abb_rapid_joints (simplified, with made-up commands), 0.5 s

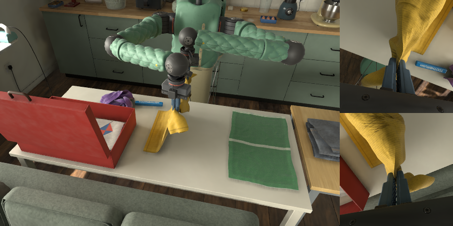R joints 96 16 -81 70 91 -102 -112, 922 22 1074, 0 0 -100, 22 97 0, 4. L joints 100 33 -83 113 102 -98 92, 661 25 1075, 0 0 -100, 19 -98 0, 4. Torso joints 579. Base. Camera 1752 170 1739, -76 -16 -64, -21 98 1
T_ROB_R: MoveAbsJ [95.7,16.1,-80.7,70.5,91.1,-101.6,-112.2], v10, fine, tool0;
T_ROB_R: g_MoveTo 3.8;
T_ROB_L: MoveAbsJ [99.7,33.0,-82.9,113.0,101.6,-98.0,92.3], v10, fine, tool0;
T_ROB_L: g_MoveTo 3.8;
Set_torso [579.2];
Set_base [0.0,0.0,0.0];

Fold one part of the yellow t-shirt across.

T_ROB_R: MoveAbsJ [100.4,18.9,-79.5,70.2,92.8,-104.4,-109.0], v200, fine, tool0;
T_ROB_R: g_MoveTo 0.0;
T_ROB_L: MoveAbsJ [104.5,30.9,-80.1,109.2,105.3,-101.6,83.8], v200, fine, tool0;
T_ROB_L: g_MoveTo 0.0;
Set_torso [577.2];
